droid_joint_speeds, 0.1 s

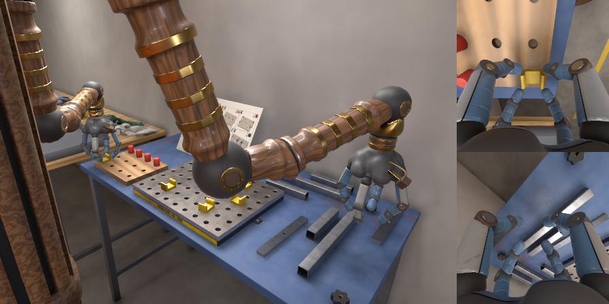R joints 36 14 -11 94 3 -108 -114, 574 -487 1005, 0 0 -100, 0 100 0, 59, tips 0 -40 179, 39 0 179, 0 40 179, -40 0 179. L joints 10 -1 37 97 1 -97 -1, 387 574 904, 0 0 -100, -69 -72 0, 62, tips 0 40 179, 40 0 179, 0 -41 179, -40 0 179. Torso joints 652. Base. Camera -163 -663 1454, 69 61 -39, 67 -74 1

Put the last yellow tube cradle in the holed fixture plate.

[0.00, 0.00, 0.00, 0.00, 0.00, 0.00, 0.00, 0.69, 0.000, 0.000, 0.000, 0.000, 0.000, 0.000, 0.000, 0.000, 0.000, 0.000, 0.000, 0.000, 0.00, 0.00, 0.00, -0.12, 0.00, 0.12, 0.00, 0.68, 0.000, 0.000, 0.000, 0.000, 0.000, 0.000, 0.000, 0.000, 0.000, 0.000, 0.000, 0.000, 0.000, 0.000, 0.000, 0.00]
